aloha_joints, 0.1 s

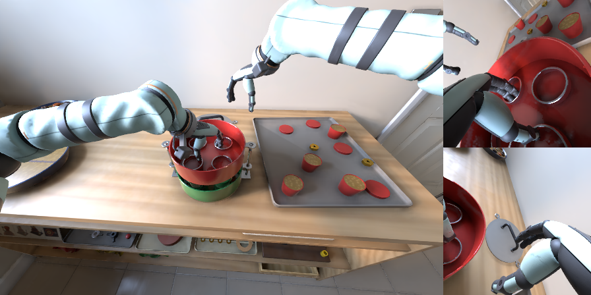R joints 124 48 -86 75 126 -67 29, 631 -18 201, 0 0 -100, 71 70 0, 66, tips 13 0 104, 18 79 105, 3 78 105. L joints 95 62 -61 117 96 -78 56, 522 67 109, 7 3 -100, -70 71 -3, 56, tips 13 -5 105, 18 -74 105, 3 -75 105. Torso joints 150. Base. Head 4 29. Camera 219 7 414, 72 6 -69, 7 -100 -2
[1.652, 1.083, -1.059, 2.048, 1.678, -1.359, 0.978, 0.70, 0.013, -0.005, 0.105, 0.018, -0.074, 0.105, 0.003, -0.075, 0.105, 2.156, 0.832, -1.504, 1.308, 2.200, -1.176, 0.498, 0.82, 0.013, 0.000, 0.104, 0.018, 0.079, 0.105, 0.003, 0.078, 0.105, 0.150, 0.000, 0.000, 0.000, 0.068, 0.504]

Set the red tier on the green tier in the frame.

[1.656, 1.081, -1.064, 2.049, 1.681, -1.367, 0.982, 0.51, 0.013, -0.034, 0.100, 0.018, -0.054, 0.103, 0.002, -0.066, 0.104, 2.156, 0.832, -1.504, 1.310, 2.200, -1.176, 0.499, 0.82, 0.013, -0.001, 0.104, 0.018, 0.079, 0.105, 0.003, 0.079, 0.105, 0.150, 0.000, 0.000, 0.001, 0.068, 0.506]
